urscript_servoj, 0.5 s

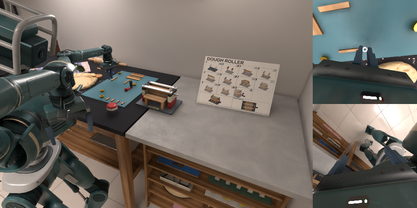R joints 152 40 -105 140 -37 76 -36, 199 -120 1133, 0 -1 -100, -84 -54 1, 110. L joints 93 112 -95 68 -91 88 -93, 152 750 952, 0 1 -100, -75 -66 0, 14. Torso joints 404. Base. Camera 469 -648 1573, 2 85 -52, 100 -2 0
servoj([2.6587, 0.6966, -1.8247, 2.4420, -0.6535, 1.3334, -0.6250]) # right
rq_move(0) # right
servoj([1.6214, 1.9561, -1.6514, 1.1792, -1.5831, 1.5292, -1.6264]) # left
rq_move(222) # left
set_torso([0.404])
set_base([0.000, 0.000, 0.0000])

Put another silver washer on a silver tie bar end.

servoj([1.5246, 1.9136, -1.2242, 1.1721, -1.6832, 1.8514, -1.6143]) # left
rq_move(230) # left
set_base([0.000, 0.000, 0.0001])
